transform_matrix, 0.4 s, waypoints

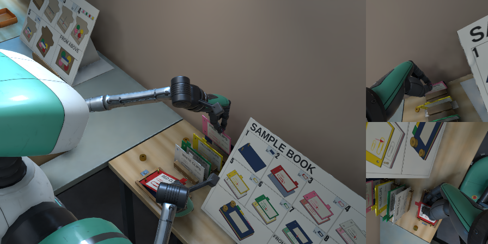R 483 29 53, 50 79 -36, 6 -45 -89, 4, tips 15 37 124, 21 57 125, 4 54 125, -13 52 122, -28 53 109. L 668 50 152, 14 -17 -97, -99 -7 -13, 0, tips 15 -38 125, 17 -50 125, 6 -44 65, -10 -41 58, -21 -41 52. Base. Camera -54 -510 1000, 52 52 -68, 73 -68 4
right matrix: 0.863 0.062 0.502 0.483 -0.426 -0.448 0.786 0.029 0.274 -0.892 -0.360 0.053; gripper: 0.004; thumb: 0.015 0.037 0.124; index: 0.021 0.057 0.125; middle: 0.004 0.054 0.125; ring: -0.013 0.052 0.122; little: -0.028 0.053 0.109
left matrix: 0.047 -0.989 0.141 0.668 -0.982 -0.072 -0.173 0.050 0.181 -0.130 -0.975 0.152; gripper: 0.000; thumb: 0.015 -0.038 0.125; index: 0.017 -0.050 0.125; middle: 0.006 -0.044 0.065; ring: -0.010 -0.041 0.058; little: -0.021 -0.041 0.052
base: 0.000 0.000 0.000

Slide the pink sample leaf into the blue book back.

right matrix: 0.894 -0.051 0.445 0.485 -0.410 -0.493 0.767 0.020 0.180 -0.868 -0.462 0.050; gripper: 0.016; thumb: 0.015 0.032 0.124; index: 0.021 0.062 0.126; middle: 0.004 0.063 0.125; ring: -0.013 0.064 0.122; little: -0.028 0.065 0.109
left matrix: 0.068 -0.995 0.079 0.657 -0.983 -0.080 -0.168 0.050 0.173 -0.066 -0.983 0.211; thumb: 0.016 -0.049 0.121; index: 0.018 -0.046 0.123; middle: 0.006 -0.045 0.064; ring: -0.010 -0.042 0.057; little: -0.021 -0.040 0.053
